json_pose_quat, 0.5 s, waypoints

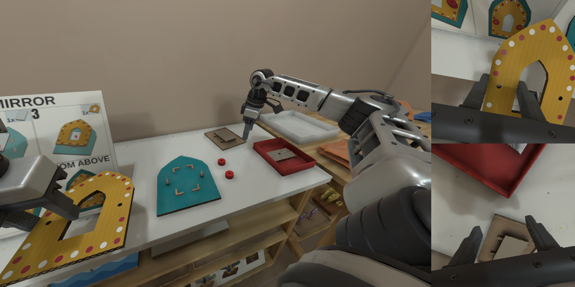R 465 -483 66, 14 0 -99, -48 88 -7, 71. L 384 82 114, 24 -8 -97, -31 -95 0, 46. Base. Head -37 32. Camera 112 -54 341, 68 -51 -53, -60 -80 0
{"right": {"position": [0.465, -0.483, 0.066], "rotation": [0.070, -0.247, 0.966, -0.019], "gripper": 0.071}, "left": {"position": [0.384, 0.082, 0.114], "rotation": [0.019, 0.980, -0.155, 0.127], "gripper": 0.046}, "base": [0.000, 0.000, 0.000], "head": [-0.637, 0.553]}

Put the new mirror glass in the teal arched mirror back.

{"right": {"position": [0.574, -0.442, 0.060], "rotation": [0.131, 0.045, 0.990, -0.006]}, "left": {"rotation": [0.020, 0.980, -0.155, 0.127], "gripper": 0.036}}
